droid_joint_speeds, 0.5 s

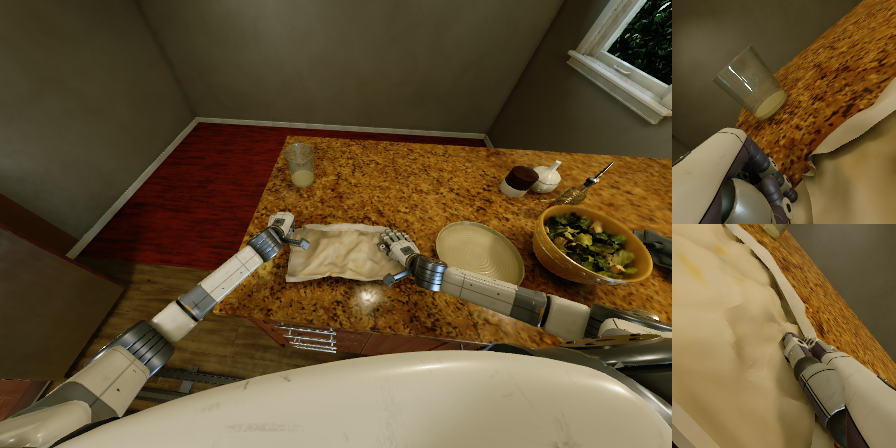R joints 9 55 -52 108 -6 -45 66, 457 -273 891, 17 -7 -98, 98 12 16, 30, tips 55 103 74, 27 143 97, 4 154 101, -18 145 97, -40 123 85. L joints 29 24 -55 86 -3 -42 51, 614 73 932, 30 -8 -95, -92 23 -31, 0, tips 21 -44 80, 17 -47 124, 6 -44 74, -10 -40 66, -22 -39 59. Torso joints 895. Base. Head -9 53. Camera 121 -11 1598, 59 -10 -80, -16 -99 0

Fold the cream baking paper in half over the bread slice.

[0.00, 0.00, 0.00, 0.00, 0.00, 0.00, 0.00, 0.72, 0.000, 0.002, 0.000, 0.000, 0.002, 0.001, 0.000, -0.003, 0.004, 0.000, 0.000, 0.000, 0.000, 0.000, 0.000, 0.00, 0.00, 0.00, 0.00, 0.00, 0.00, 0.00, 1.00, 0.000, 0.000, 0.000, 0.000, -0.001, 0.000, 0.000, 0.000, 0.000, 0.000, 0.000, 0.000, 0.000, 0.000, 0.000, 0.000, 0.000, 0.000, 0.000, 0.00, 0.00]
